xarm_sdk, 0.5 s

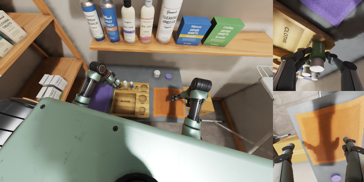R 432 -238 92, 0 0 -100, 0 100 0, 126, tips 0 -75 146, 12 74 147, -12 74 147. L 458 269 96, 21 -27 -94, 75 66 -2, 32, tips 0 24 145, 12 -24 147, -12 -25 147. Base. Camera 114 17 728, 44 12 -89, 26 -97 0
right.set_servo_cartesian([432.2, -237.6, 91.7, -179.9, -0.1, 180.0])
right.set_gripper_position(850)
right.move_thumb(0.0, -74.9, 145.6)
right.move_index(11.5, 73.7, 146.7)
right.move_middle(-11.5, 73.7, 146.7)
left.set_servo_cartesian([457.9, 268.7, 95.8, -178.8, 20.1, 132.0])
left.set_gripper_position(217)
left.move_thumb(0.0, 24.4, 145.3)
left.move_index(11.5, -24.5, 146.6)
left.move_middle(-11.5, -25.3, 146.8)
base.move(0.0, 0.0, 0.0)

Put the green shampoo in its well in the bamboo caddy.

right.set_servo_cartesian([432.4, -237.5, 91.6, -179.9, -0.1, 180.0])
right.move_index(11.5, 73.6, 146.8)
right.move_middle(-11.5, 73.6, 146.8)
left.set_servo_cartesian([457.9, 268.7, 94.8, -178.8, 20.1, 132.0])
left.set_gripper_position(316)
left.move_thumb(0.0, 32.5, 145.6)
left.move_index(11.5, -31.8, 146.7)
left.move_middle(-11.5, -32.2, 147.0)
